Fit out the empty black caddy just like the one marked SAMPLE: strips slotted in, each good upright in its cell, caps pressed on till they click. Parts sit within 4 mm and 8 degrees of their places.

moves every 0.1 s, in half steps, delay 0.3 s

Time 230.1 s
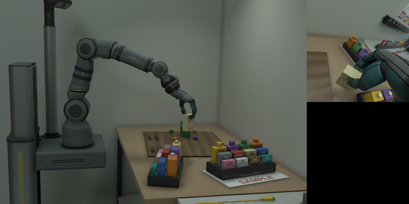C508 R537567614517597519577499436020t513523605i518554605m503556605e434504641

R448486380498464500500
R445488383498462500500
R443488383498462498500
R439492384500460498500
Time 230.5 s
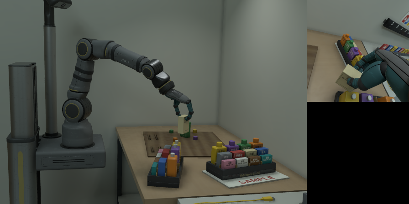C508 R529565592513597522587499451020t514523604i518555605m503555605e437505636

R438498390500460500500
R447520413500466500500
R463546441500476500500
R480564473500486500500
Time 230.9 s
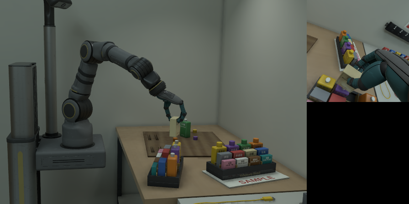C508 R519563572509597524596498472020t514522604i518555605m503555605e443509626

R492564489
R500546498
hold
hold
